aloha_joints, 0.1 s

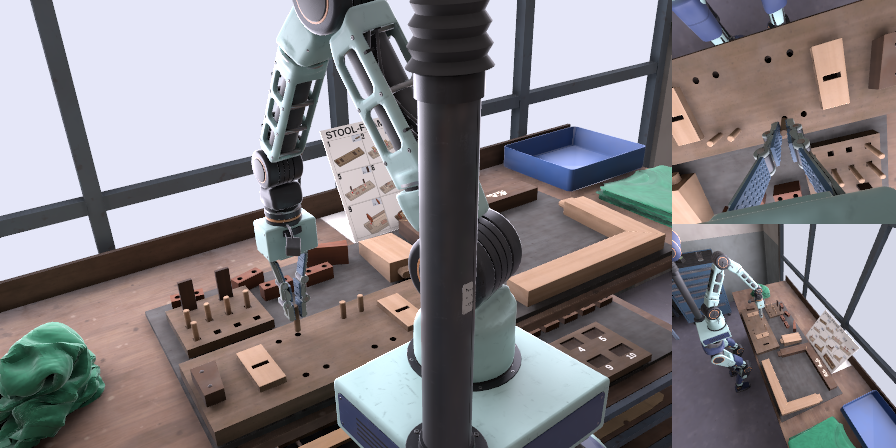R joints -15 25 -10 124 8 32 5, 419 41 103, 0 0 -100, 9 100 0, 11. Torso joints 376. Base. Camera -449 490 731, 76 -49 -43, -56 -82 -7
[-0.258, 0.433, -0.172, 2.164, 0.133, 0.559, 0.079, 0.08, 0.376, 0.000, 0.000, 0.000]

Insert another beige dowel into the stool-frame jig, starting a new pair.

[-0.247, 0.440, -0.164, 2.165, 0.147, 0.552, 0.072, 0.00, 0.376, 0.000, 0.000, 0.000]
